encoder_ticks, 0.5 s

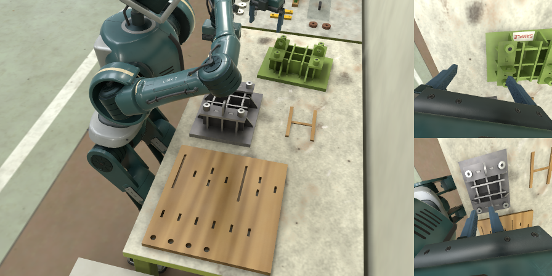R joints 115 4 -76 104 -62 98 15, 270 60 1099, 1 0 -100, 100 0 1, 26. L joints 0 115 1 108 -66 84 -94, 359 440 1019, -1 1 -100, 93 -36 -1, 110. Torso joints 346. Base. Camera 500 -1037 1875, -17 68 -71, 97 25 0
3354,2092,1186,3232,1341,3165,2221,26,2049,3359,2063,3281,1299,3003,979,110,346,0,0,2048

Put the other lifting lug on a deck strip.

3343,2084,1174,3241,1325,3148,2230,26,2049,3359,2063,3281,1299,3003,979,110,346,0,0,2048
